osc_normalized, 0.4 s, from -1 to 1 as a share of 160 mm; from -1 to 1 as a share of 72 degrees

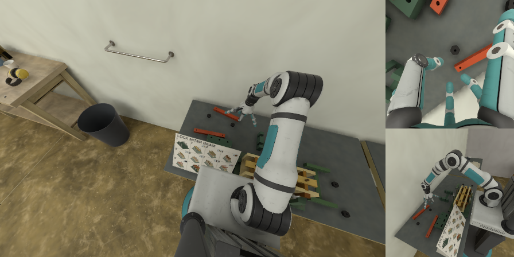R 658 22 150, -1 4 -100, 98 -21 -2, 51, tips 0 -34 147, 112 -36 130, 20 27 146, -20 27 147, -113 -37 129. Base. Camera 8 206 949, 48 14 -86, 29 -96 0

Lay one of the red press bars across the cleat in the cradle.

[0.291, 0.266, -0.119, -0.015, 0.002, -0.019, 0.34, 0.000, 0.000, 0.000, 0.000, 0.000, 0.000, 0.000, 0.000, 0.000, 0.000, 0.000, 0.000, 0.000, 0.000, 0.000, 0.000, 0.000, 0.000]
